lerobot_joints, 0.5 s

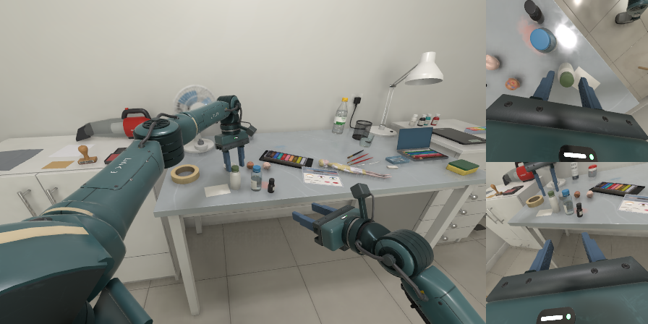R joints 44 9 -51 95 -130 45 -8, 507 152 99, 39 85 -35, 91 -41 0, 56. L joints 94 39 -94 30 -79 95 -113, 588 446 97, -4 -15 -99, -97 24 0, 47. Torso joints 252. Camera 103 54 457, 70 52 -48, 59 -80 0
{"right_j1.pos": 43.7, "right_j2.pos": 8.5, "right_j3.pos": -51.5, "right_j4.pos": 95.3, "right_j5.pos": -130.1, "right_j6.pos": 45.1, "right_j7.pos": -8.1, "right_grip.pos": 50, "left_j1.pos": 93.8, "left_j2.pos": 38.9, "left_j3.pos": -94.1, "left_j4.pos": 29.6, "left_j5.pos": -79.0, "left_j6.pos": 95.3, "left_j7.pos": -112.9, "left_grip.pos": 43, "t1.pos": 252.2}

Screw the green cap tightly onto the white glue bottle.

{"right_j1.pos": 43.9, "right_j2.pos": 8.5, "right_j3.pos": -51.4, "right_j4.pos": 95.4, "right_j5.pos": -130.1, "right_j6.pos": 45.4, "right_j7.pos": -7.9, "right_grip.pos": 50, "left_j1.pos": 101.4, "left_j2.pos": 54.4, "left_j3.pos": -95.3, "left_j4.pos": 54.7, "left_j5.pos": -70.8, "left_j6.pos": 100.4, "left_j7.pos": -101.3, "left_grip.pos": 43, "t1.pos": 250.2}
